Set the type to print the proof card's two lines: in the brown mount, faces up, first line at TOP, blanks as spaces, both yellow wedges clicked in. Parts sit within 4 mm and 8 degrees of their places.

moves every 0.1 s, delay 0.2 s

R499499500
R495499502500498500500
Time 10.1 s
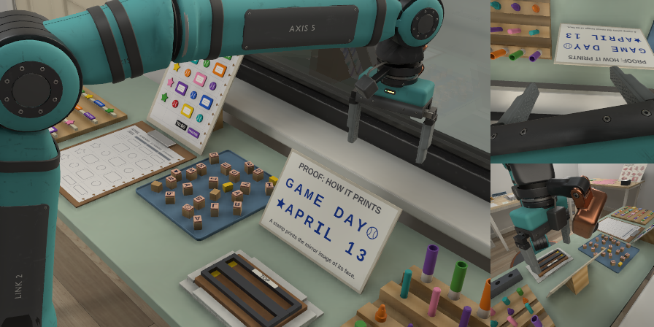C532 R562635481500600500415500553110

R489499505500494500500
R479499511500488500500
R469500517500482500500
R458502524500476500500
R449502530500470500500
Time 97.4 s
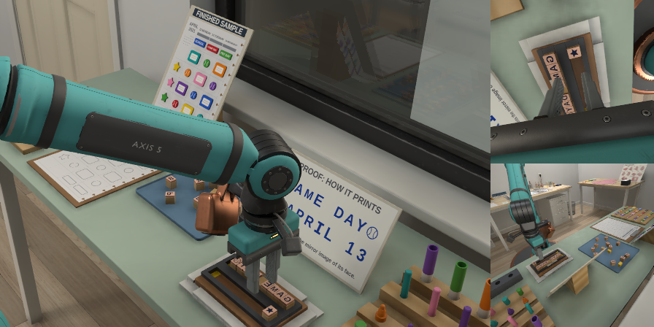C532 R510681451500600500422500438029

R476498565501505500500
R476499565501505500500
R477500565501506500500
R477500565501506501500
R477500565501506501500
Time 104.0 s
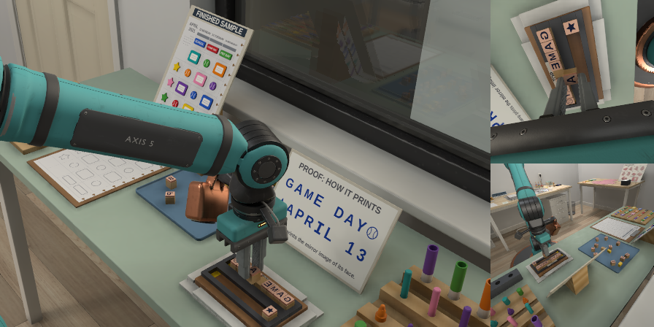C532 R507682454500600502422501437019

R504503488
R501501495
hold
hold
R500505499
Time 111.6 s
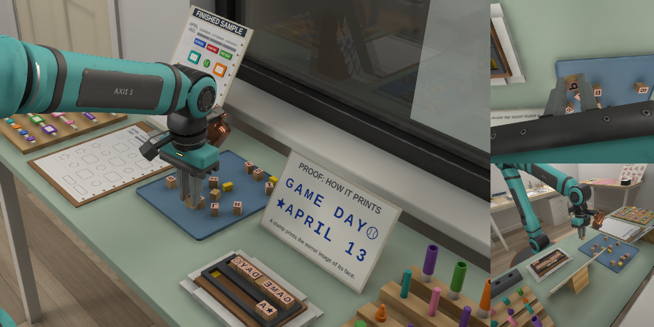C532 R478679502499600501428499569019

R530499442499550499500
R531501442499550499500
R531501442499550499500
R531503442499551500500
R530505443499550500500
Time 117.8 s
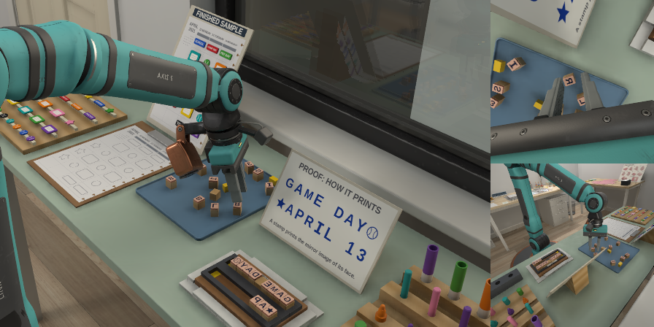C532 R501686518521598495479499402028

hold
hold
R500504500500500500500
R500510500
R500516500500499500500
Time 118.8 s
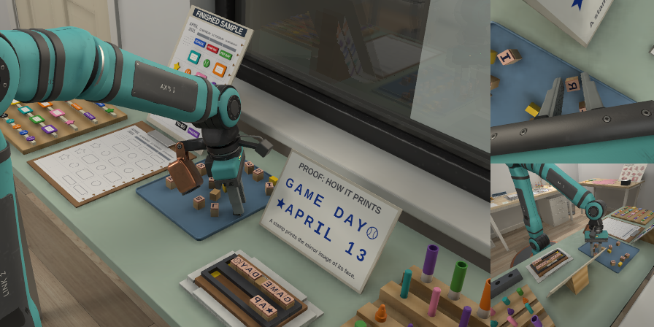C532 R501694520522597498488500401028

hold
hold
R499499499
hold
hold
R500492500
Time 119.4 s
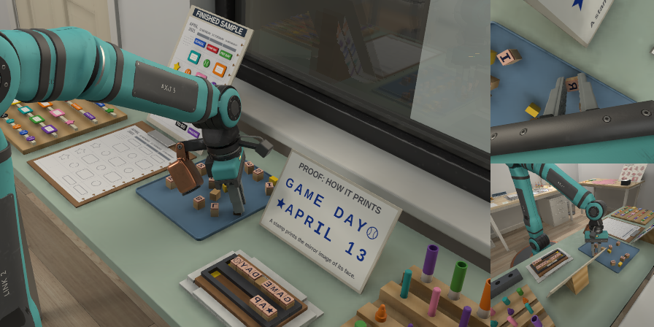C532 R502694520522597497488500401019

R500486500
R500478499
R499476498500501500500
R498476496500505500500
R496478492500511500500
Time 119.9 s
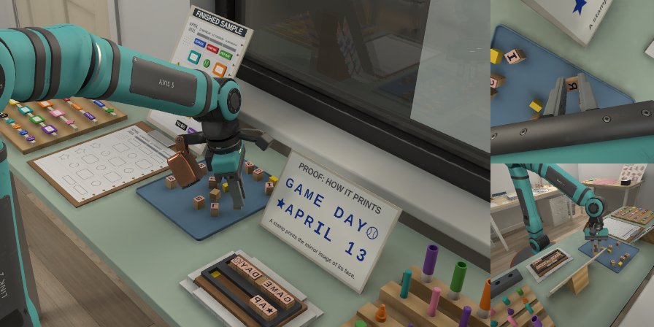C532 R502689520522597498488500401019

R494482486500521500500
R492484479500530500500
R491488473499540500500
R491491468499547500500
R492495465500551500500
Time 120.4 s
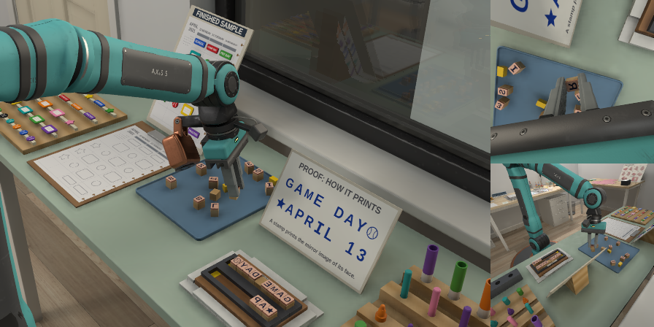C532 R499681515520598492461500408019

R493497464500552500500
R495499464500552500500
R496500465500552500500
R498500465500553500500
R499499465500553500500
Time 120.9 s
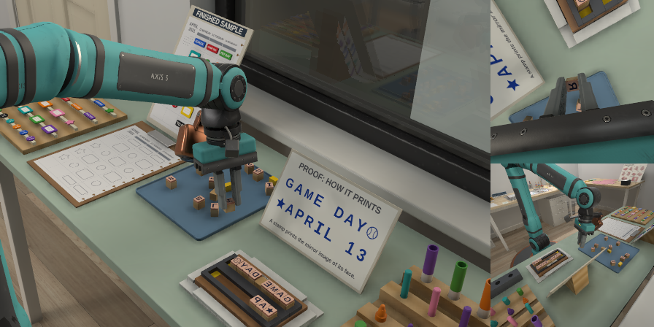C532 R497679501510598480410500456019

R501498466499552500500
R503498467499552500500
R504499468499552500500
R505499468500552500500
R505499469500552500500
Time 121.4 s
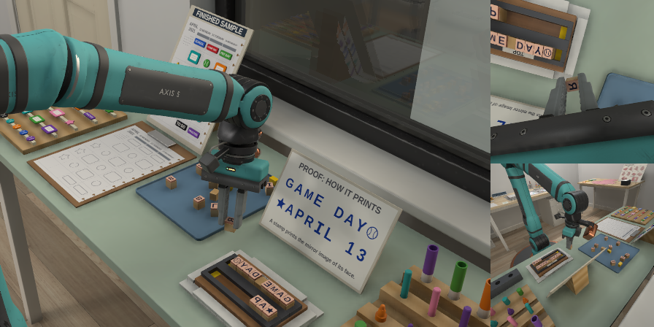C532 R497679484490597480410500544019

R506499469500552499500
R507499470499552499500
R507499470499552499500
R507500470499552500500
R507501470500552500500
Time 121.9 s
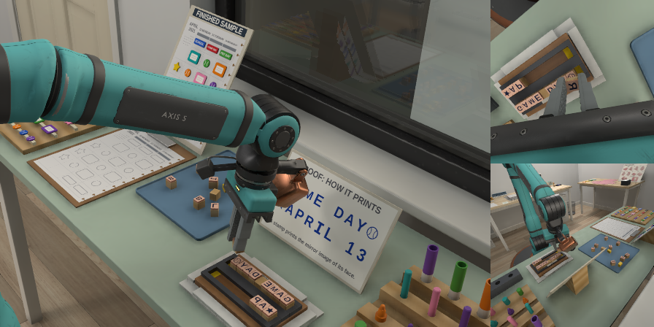C532 R500679470479598494471500596019

R507503470500551500500
R507504470499550500500
R506506473499545500500
R505506477499538499500
R502507484500526499500
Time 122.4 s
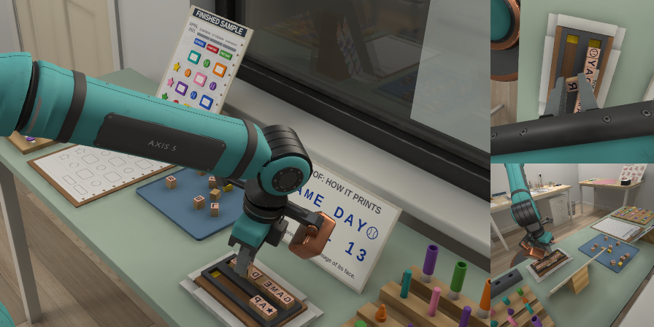C532 R503681457480597511550500587019

R501506489500517499500
R500503495500508500500
hold
hold
hold
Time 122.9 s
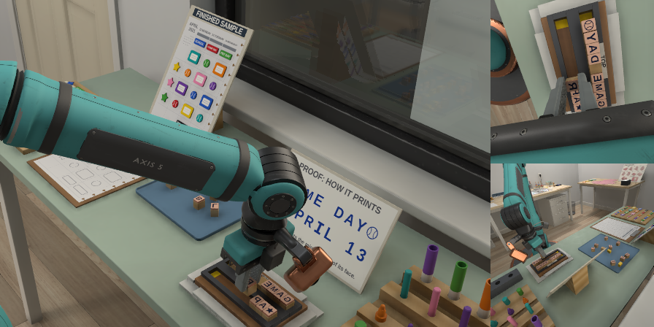C532 R505684451485597517575500566019

hold
R500504499
R500509498
R500513498
R500512499
R500510499
R500507499
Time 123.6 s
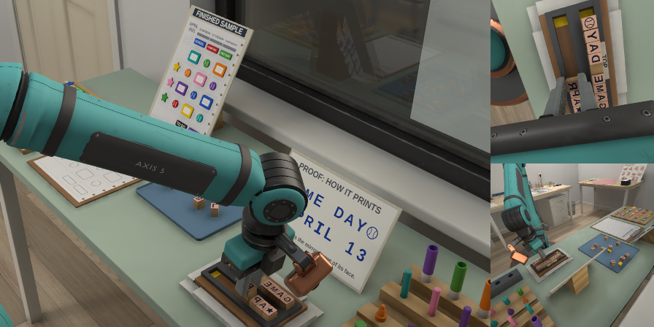C532 R505686451485597517575500566019

R500505498
hold
R500501498
hold
hold
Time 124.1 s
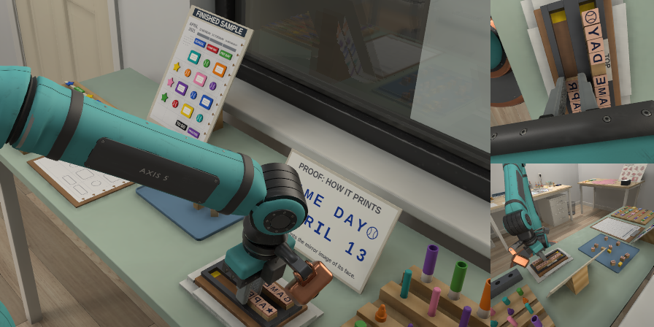C532 R505690451485597517575500566019

hold
R499499500499500500510
R499499500499500500509
hold
hold
R500496499
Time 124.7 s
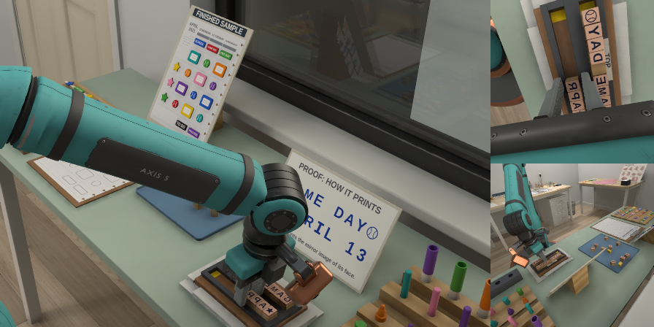C532 R505690450485597517575500566029

R500490499
R499484500
R498480500500498499500
R497473502500495499500
R496464505499491499500
R490462518498488498500
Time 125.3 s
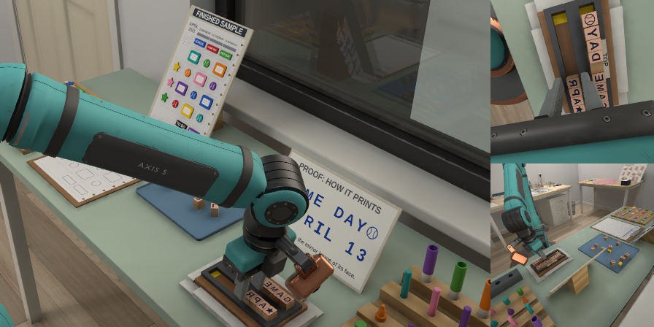C532 R505687450485598516575501566028

R482469537498485497500
R478481554498484497500
R481491565498483497500
R490497570498483497500
R500500572499483497500
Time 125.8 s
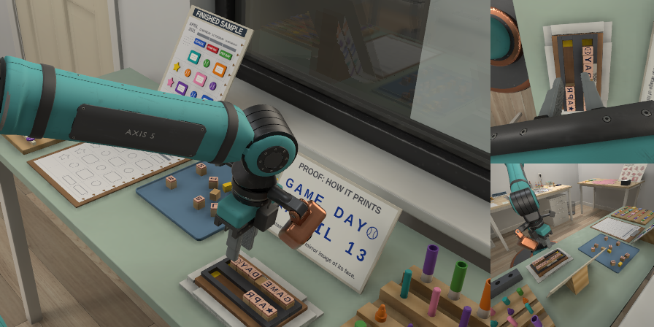C532 R500672462486599510561500579028

R509500572499483497500
R517500571499483497500
R522500570499483497500
R526501569500483496500
R527500569500483496500
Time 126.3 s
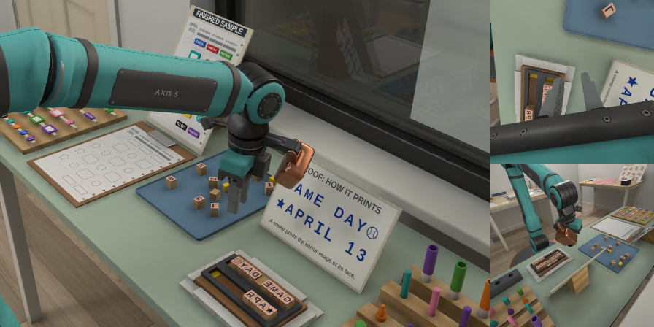C532 R501671493490599503538501593028

R528500569501483496500
R525506567501483496500
R521516564501483496500
R514527551500484496500
R508537532500486497500
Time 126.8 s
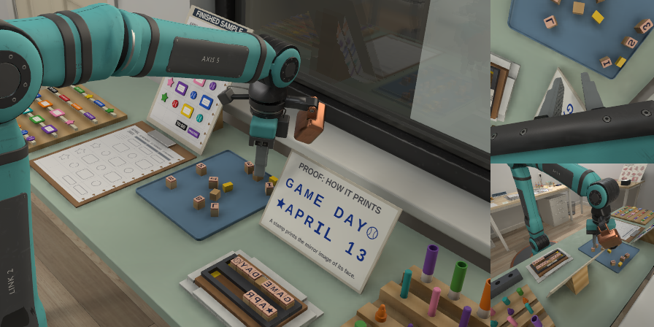C532 R512672524495600500512500599028

R504537514501489497500
R502529504501493498500
R500517501501496499500
hold
hold
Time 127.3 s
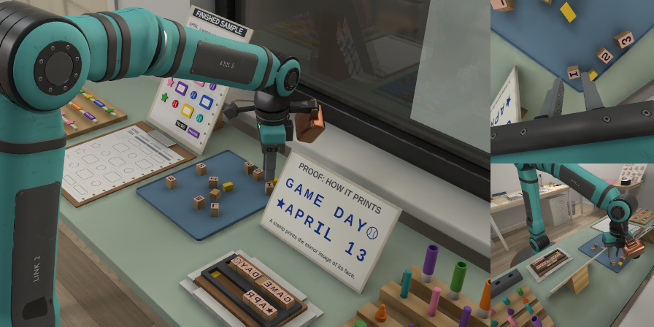C532 R517686538500600499492501600028

hold
R500505500
R500510500
R499516500500501499500
R499516499
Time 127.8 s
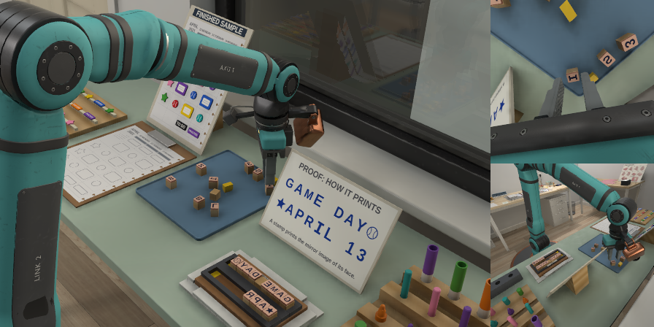C532 R517688539500600500490500600028

R499511499
hold
hold
R499498499501500500472
hold
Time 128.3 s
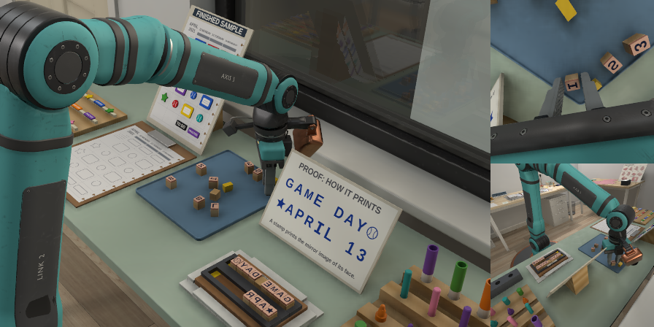C532 R517695539501600500491500600028

hold
hold
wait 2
R499493500
R499486500
R499478500
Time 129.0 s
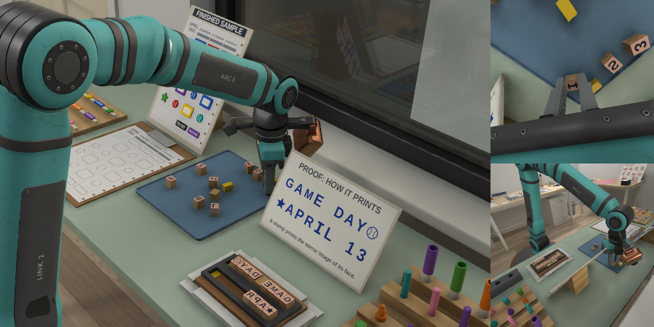C532 R517694539500600501491500600019

R500475499
R500475499
R499476497
R497469494
R494462488499500500500
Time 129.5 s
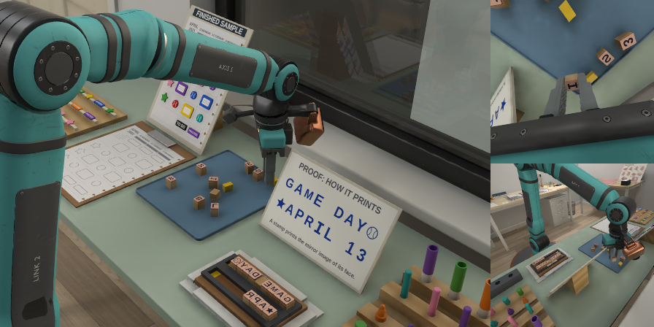C532 R517687539501600501491499600019

R488465470
R482476451
R479487437500504500500
R479494432500509500500
R481498431500516500500
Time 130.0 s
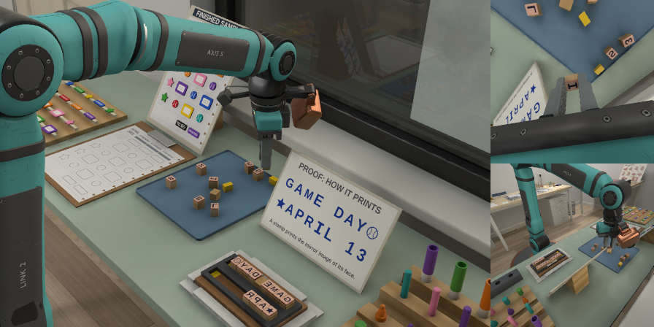C532 R513673529500600500491500600019

R483500430499521500500
R486499429499524500500
R488499428499526500500
R491499428499527500500
R493501428499527500500
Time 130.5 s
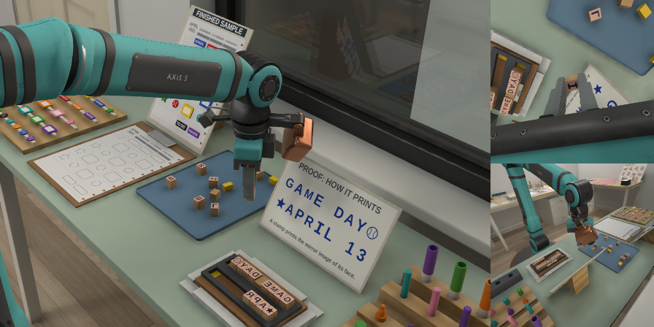C532 R505672498500600500515500599019

R496509430499527500500
R497518434499527500500
R499525444499526500500
R500526456499524500500
R501522470499519500500
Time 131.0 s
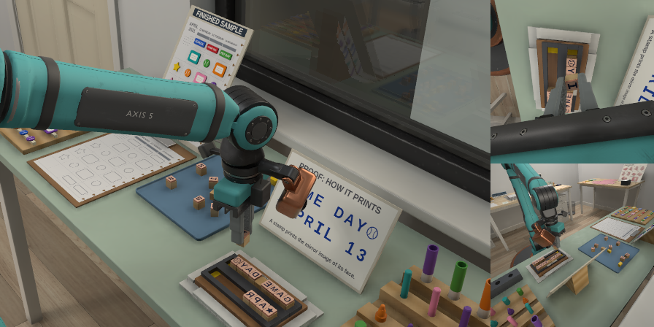C532 R502675467500600501554500584019

R501515481499514499500
R501507491
R500502496
R500500499500501500500
hold
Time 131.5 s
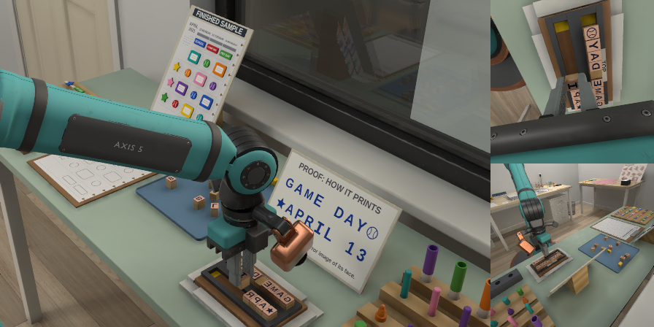C532 R502684454500600500575500566019

hold
R500504499
R500509499
R500513499
R500512499
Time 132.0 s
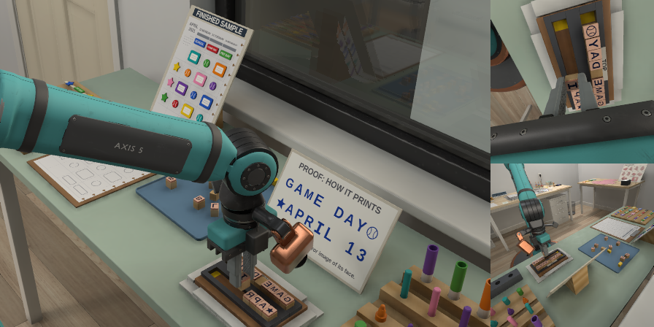C532 R502684454500600500576500565019

R500510499
R500507499
R500505498
hold
R500501498
